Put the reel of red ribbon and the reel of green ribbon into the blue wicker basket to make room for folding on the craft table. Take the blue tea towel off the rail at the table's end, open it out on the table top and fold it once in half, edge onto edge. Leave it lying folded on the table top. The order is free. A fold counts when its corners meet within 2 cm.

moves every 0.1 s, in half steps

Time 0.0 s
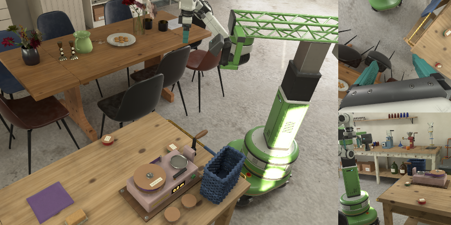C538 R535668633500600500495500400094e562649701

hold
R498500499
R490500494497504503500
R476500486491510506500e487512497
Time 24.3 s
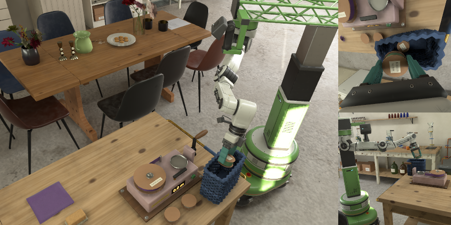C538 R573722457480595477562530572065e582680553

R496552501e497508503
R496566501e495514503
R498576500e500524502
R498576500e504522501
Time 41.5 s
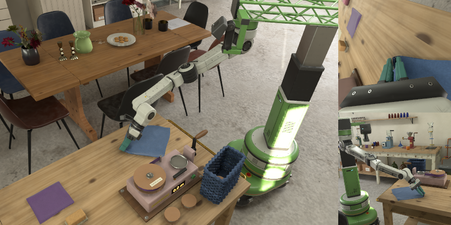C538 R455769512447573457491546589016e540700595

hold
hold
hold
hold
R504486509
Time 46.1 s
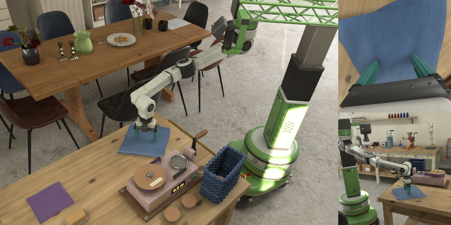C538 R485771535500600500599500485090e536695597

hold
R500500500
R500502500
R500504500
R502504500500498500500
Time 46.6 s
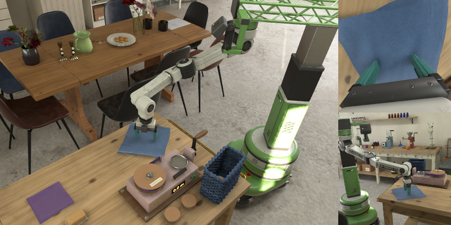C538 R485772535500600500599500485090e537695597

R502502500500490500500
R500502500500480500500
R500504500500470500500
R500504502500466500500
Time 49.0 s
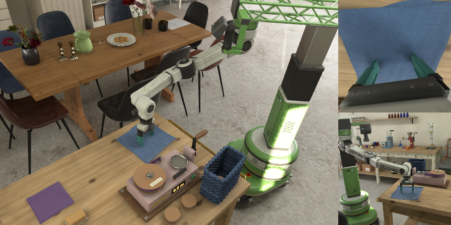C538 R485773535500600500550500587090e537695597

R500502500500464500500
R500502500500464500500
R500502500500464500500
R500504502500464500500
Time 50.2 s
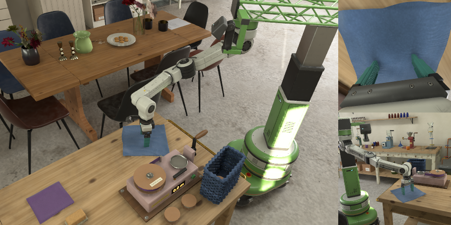C538 R483772534495600499473500596090e537695597

R477500481495466514500
R474498478494468516500
R471498474492468517500
R470496472492470517500
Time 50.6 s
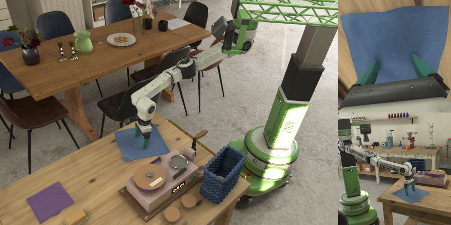C538 R478772529486599492451500587090e537695596

R472494472490470517500
R475494473488470518500
R475494475487470516500
R477496475487474514500
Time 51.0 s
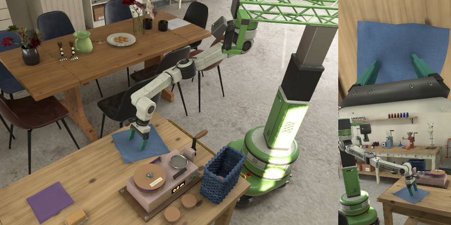C538 R472771523478595480433500574090e537695597

R480500478488478511500
R486502485492484508500
hold
hold
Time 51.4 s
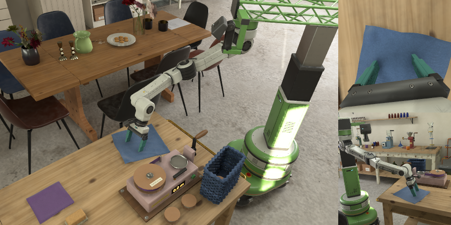C538 R470771520475593473426500567090e537697596

hold
hold
R500502500
R498504499497496503500
R492504494493488506500
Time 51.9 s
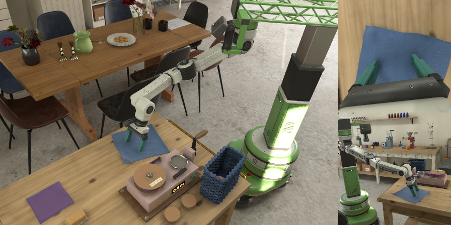C538 R470771520475593472426500567090e537697597

R487504491490482509500
R484502487486478510500
R484502487484478510500
R485500489486480510500
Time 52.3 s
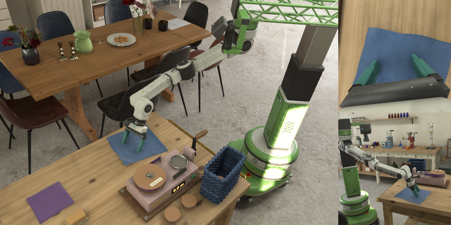C538 R466771518474588460417500555090e537700600

R490500492489484507500
hold
R500502498
hold
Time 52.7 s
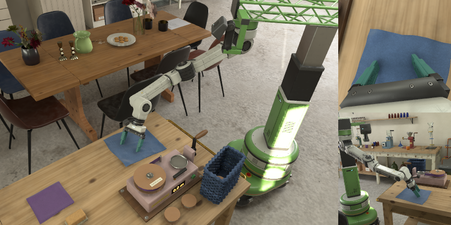C538 R465771517474585454413500549090e537701601

hold
R501484496
R501462489500502500494
R500444475495506505500
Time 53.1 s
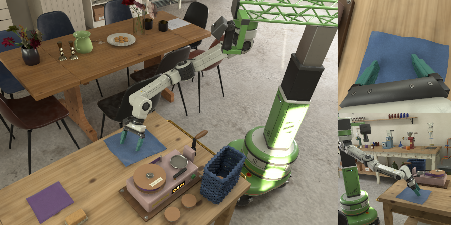C538 R465767516474585454413500550090e536700601

R496440462488514511500
R491442449483520515500
R491446438479522516500
R489448433478524518494
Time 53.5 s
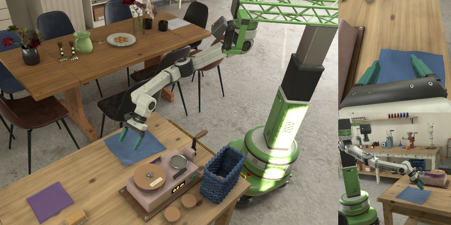C538 R464755505460576449421498561084e535696601

R488448437480526519500
R491450440480524518494
R490454445481522515500
R492466459485518512494
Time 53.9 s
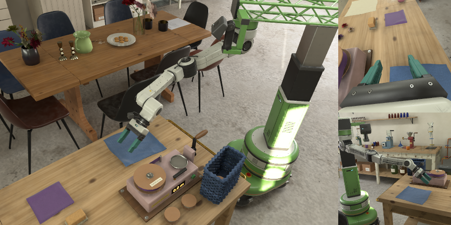C538 R461745492442562448433499574072e538690591

R496476470490512509500
R497488486495506505494
hold
R500500502500500500494
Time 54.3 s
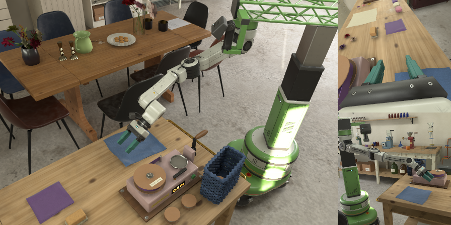C538 R460742488436557448437500578060e541688587

hold
R500498500500500500494
hold
R500500500500500500494
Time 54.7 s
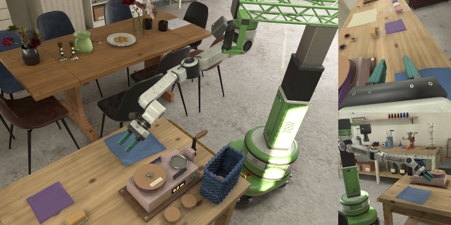C538 R460742488436557448437500578048e541688587

hold
R502500500500500500494
R502506500e499508502
R500520502500500500494e499522502
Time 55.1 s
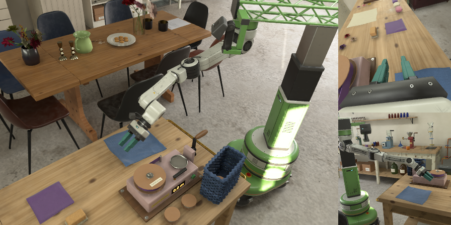C538 R461742488436557448437500578036e541689587

R500536502e500534498
R500546500500500500496e505544495
R500544498e503544495
R500544500e501544498
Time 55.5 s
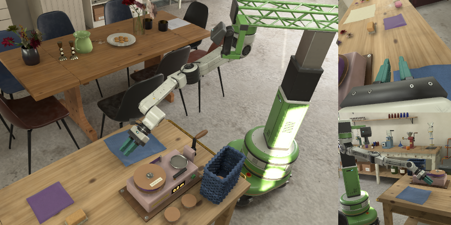C538 R461752488436557448437500578026e542697586

R500540500e500542500
R500540500e500542500
R500538500e498540500
R500530502e493536506
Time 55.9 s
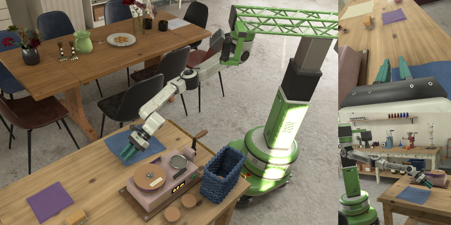C538 R461761488436557448437500578026e542706586

R500516502e493524506
R500502500e497508505
hold
hold
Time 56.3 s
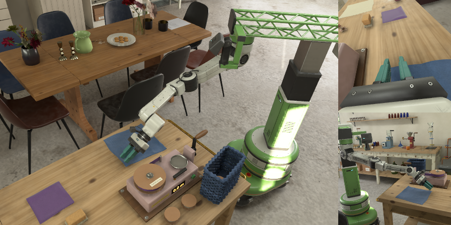C538 R460762488436557448437500578026e541709587

hold
R500516502
R501528504
R503532503
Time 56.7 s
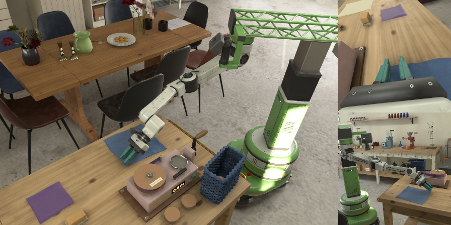C538 R461766489436557448437500578026e542711586

R500526502
R500518502
hold
hold
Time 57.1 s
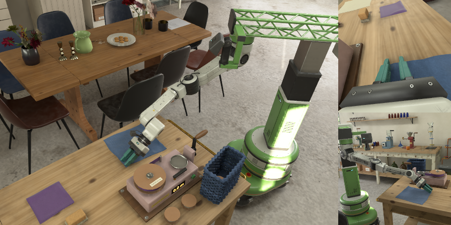C538 R461769489436557448437500578026e543713585

hold
hold
hold
R500498500
hold
R500498500
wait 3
R500500500
R500502500
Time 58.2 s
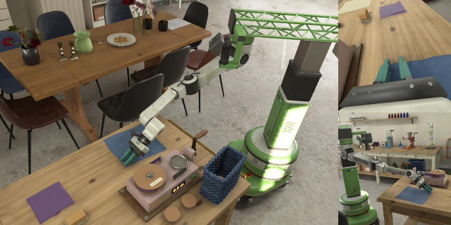C538 R460769489436557448437500578026e543713585

hold
R502502500500500500496
hold
hold
R500502500
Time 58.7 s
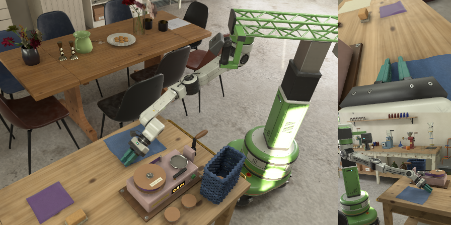C538 R461770489436557448437500578022e543713585

R500502500500500500496
hold
R502502501500500500496
hold
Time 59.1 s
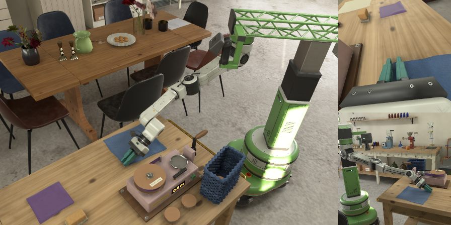C538 R461770489436557448437500578014e543713585

R500502500500500498496
R500502500
R502502500502500500497
hold
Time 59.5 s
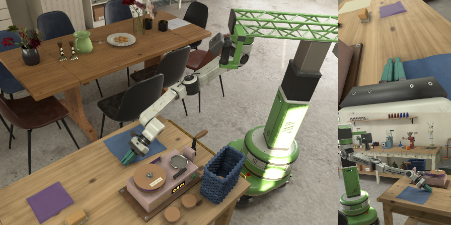C538 R461770489436557448437500578007e544713584

R500502502500500500500
hold
R500502502500500498497
hold
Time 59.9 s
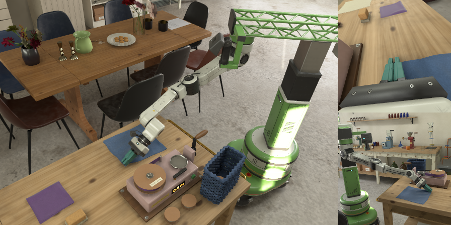C538 R461770489436557448437500578005e543713585

hold
hold
R503484503504494499500
R508464506506490499500
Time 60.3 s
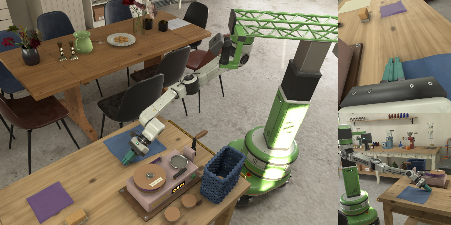C538 R461769489437558448436500577004e542713586

R511442512506484499500
R513434511508480498500
R511442510508484498500
R510458506506488499500
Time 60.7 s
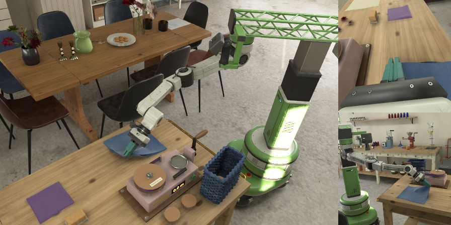C538 R463756491444562444427496569004e535707596

R505478505
hold
hold
hold
hold
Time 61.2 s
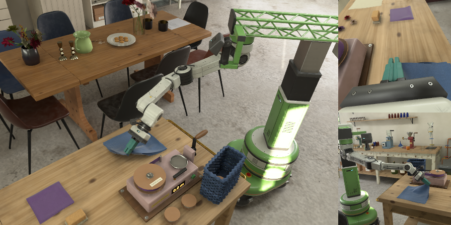C538 R464754492446562444426496567004e534706598

R497508497498504500500
R496520491496508501500
R496534484494514501500
R494542483492518502500
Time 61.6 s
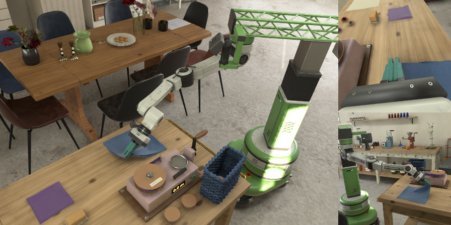C538 R463758490443561445429497571004e536708594

R494544483492518502500
R497540486494512501500
R499534490496506501500
R499526496498502500518
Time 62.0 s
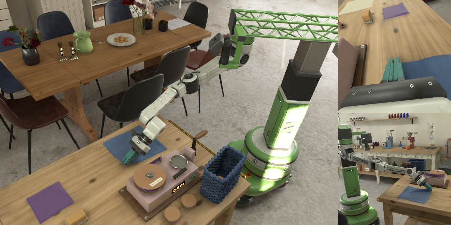C538 R462767487437558448436500577004e543712584

R500516498
hold
hold
hold
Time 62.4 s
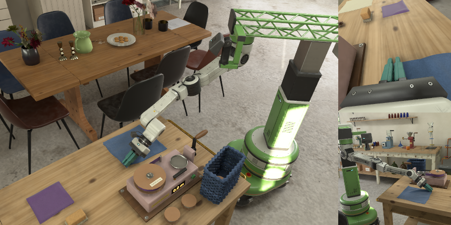C538 R462769487437558448436500577013e545713583

hold
hold
hold
R500484500500502500500
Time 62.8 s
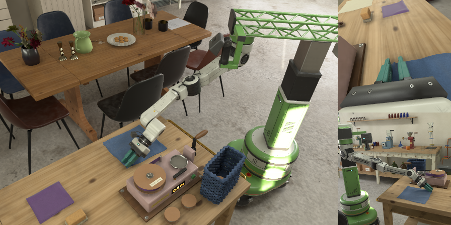C538 R462769487437558448436500577022e545713583

R500470498
R500464498
R498472500
R498480500
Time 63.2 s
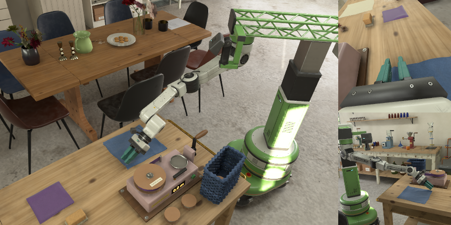C538 R462762487436558449437500578022e543709584

hold
hold
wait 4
R502502500
hold
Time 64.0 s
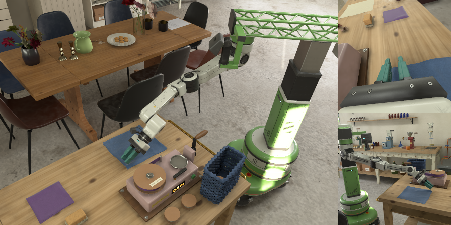C538 R462762486437558449437500578022e542709585

hold
R500498502
R500500500500500502503
R499514496
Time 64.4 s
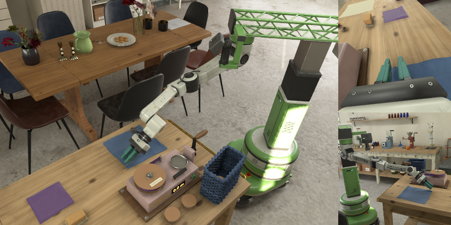C538 R462762486436557449437499578022e542709585

R500528492
R500526494
R501512496
R500508498
